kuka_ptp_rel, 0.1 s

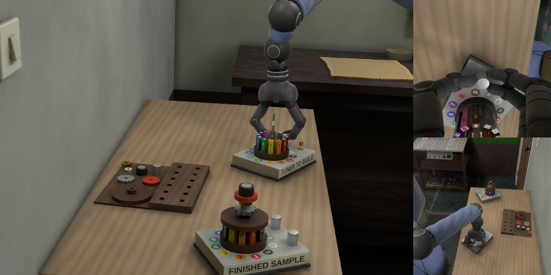R joints 118 49 -126 122 -69 13 -11, 620 -294 51, -8 3 -100, -98 19 8, 20, tips 0 -22 158, 15 20 160, -15 20 160. Torso joints 565. Base. Camera 789 1602 718, 2 -94 -33, -100 -3 4

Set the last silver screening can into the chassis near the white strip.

PTP_REL {A1 0.20, A2 0.04, A3 0.13, A4 0.06, A5 -0.18, A6 0.22, A7 0.03}
SET_thumb({thumb_x 0.0, thumb_y -1.3, thumb_z 0.6})
SET_index({index_x 0.0, index_y 0.9, index_z 0.0})
SET_middle({middle_x 0.0, middle_y 1.0, middle_z -0.1})
